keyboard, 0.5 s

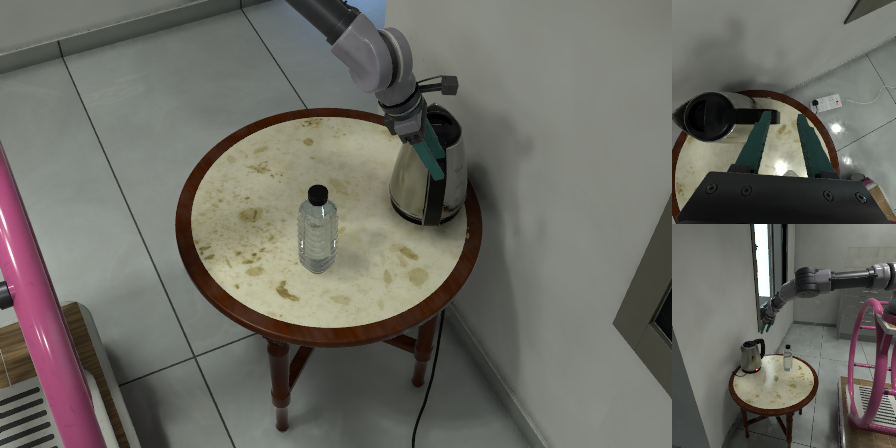R 197 1141 1087, 46 89 -4, -11 2 -99, 38. Camera 1898, 2 77 64, 100 -2 0

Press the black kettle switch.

> a29 r63 w2 z42
